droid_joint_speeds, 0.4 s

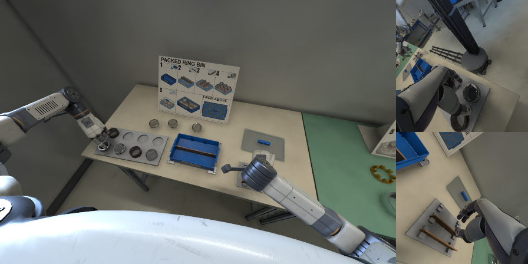R joints 16 36 -55 129 -10 -107 51, 395 -202 83, -3 -39 -92, 100 -10 1, 19, tips 15 30 124, 24 64 126, 6 64 125, -10 40 66, -21 39 60. L joints 53 66 -71 60 108 -94 -137, 426 525 68, 4 6 -100, 58 81 7, 44, tips 15 -7 124, 15 -87 125, 6 -44 74, -10 -40 66, -21 -39 60. Torso joints 831. Base. Head 9 54. Camera 122 11 672, 58 9 -81, 16 -99 0

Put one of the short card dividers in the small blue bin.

[-0.02, 0.17, -0.12, -0.05, -0.11, -0.02, -0.03, 0.80, 0.000, 0.000, 0.000, 0.000, 0.000, 0.000, 0.000, 0.000, 0.000, 0.000, 0.000, 0.000, 0.000, 0.000, 0.000, 0.00, 0.00, 0.00, -0.01, 0.00, 0.00, 0.00, 0.54, 0.000, 0.000, 0.000, 0.000, 0.000, 0.000, 0.000, 0.000, 0.000, 0.000, 0.000, 0.000, 0.000, 0.000, 0.000, 0.000, 0.000, 0.000, 0.000, 0.00, 0.00]
